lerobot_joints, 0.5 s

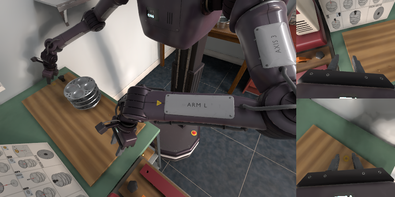R joints 22 50 -10 44 -33 -32 -108, 529 -682 852, 37 -37 -85, -71 -71 0, 39. L joints 60 43 -83 107 -53 -43 -62, 513 93 948, 48 -14 -86, -28 -96 0, 42. Torso joints 842. Base. Camera 537 346 1460, -41 -49 -77, -69 72 -9
{"right_j1.pos": 22.0, "right_j2.pos": 49.9, "right_j3.pos": -10.4, "right_j4.pos": 43.8, "right_j5.pos": -32.5, "right_j6.pos": -32.0, "right_j7.pos": -107.7, "right_grip.pos": 36, "left_j1.pos": 60.2, "left_j2.pos": 43.0, "left_j3.pos": -82.8, "left_j4.pos": 106.9, "left_j5.pos": -53.4, "left_j6.pos": -42.9, "left_j7.pos": -62.4, "left_grip.pos": 38, "t1.pos": 841.8, "forward.pos": 0.0, "left.pos": 0.0, "turn_left.pos": 0.0}

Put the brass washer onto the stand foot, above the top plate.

{"right_j1.pos": 24.6, "right_j2.pos": 47.2, "right_j3.pos": -13.5, "right_j4.pos": 37.2, "right_j5.pos": -27.8, "right_j6.pos": -28.5, "right_j7.pos": -111.3, "right_grip.pos": 36, "left_j1.pos": 60.2, "left_j2.pos": 42.9, "left_j3.pos": -82.8, "left_j4.pos": 106.9, "left_j5.pos": -53.5, "left_j6.pos": -42.9, "left_j7.pos": -62.3, "left_grip.pos": 38, "t1.pos": 841.8, "forward.pos": 0.0, "left.pos": 0.0, "turn_left.pos": 0.0}
